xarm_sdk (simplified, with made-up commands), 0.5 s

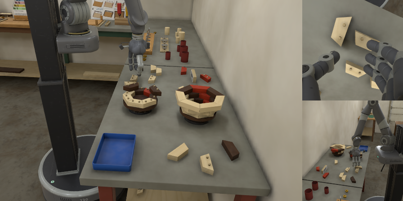R 367 -72 89, 0 3 -100, -4 100 3, 54, tips 0 -39 176, 30 37 178, 0 38 178, -30 37 178. Base. Camera 153 -1326 610, 20 85 -49, 98 -22 3
arm.set_servo_cartesian([367.5, -71.5, 89.4, 178.5, 0.2, -177.8])
arm.set_gripper_position(300)
arm.move_thumb(0.0, -39.5, 175.9)
arm.move_index(30.3, 36.6, 178.0)
arm.move_middle(0.0, 37.5, 178.2)
arm.move_ring(-30.3, 37.2, 178.2)
base.move(0.0, 0.0, 0.0)

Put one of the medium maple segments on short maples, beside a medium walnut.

arm.set_servo_cartesian([359.1, -49.3, 80.4, 177.5, 0.0, -138.3])
arm.set_gripper_position(312)
arm.move_thumb(0.0, -40.8, 175.8)
arm.move_index(30.3, 38.1, 177.9)
arm.move_middle(0.0, 38.0, 178.1)
arm.move_ring(-30.3, 38.7, 178.0)
